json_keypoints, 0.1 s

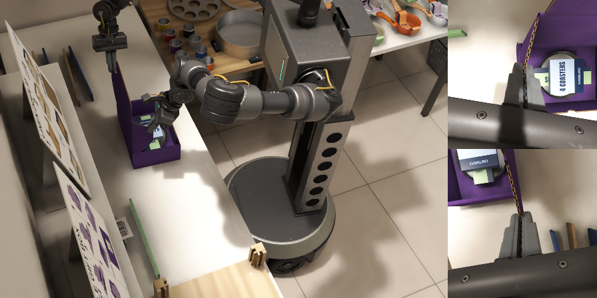R 664 -167 215, 4 40 -92, 98 17 11, 3. L 570 124 214, 49 -4 -87, -14 -99 -3, 2. Base. Camera 681 1334 1675, -18 -59 -79, -98 21 6
{"right": {"points": [659.8, -214.3, 325.1, 653.1, -168.7, 213.7, 675.2, -165.0, 216.2]}, "left": {"points": [511.5, 128.9, 318.3, 568.5, 113.1, 213.3, 571.4, 134.8, 213.9]}, "base": [0.0, 0.0, 0.000]}

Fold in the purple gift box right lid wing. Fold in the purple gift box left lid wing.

{"right": {"points": [661.6, -212.9, 323.6, 656.3, -166.7, 212.5, 675.9, -163.6, 214.7]}, "left": {"points": [513.5, 131.6, 316.7, 570.0, 116.7, 211.4, 572.7, 136.7, 211.9]}, "base": [-0.1, 0.0, 0.000]}
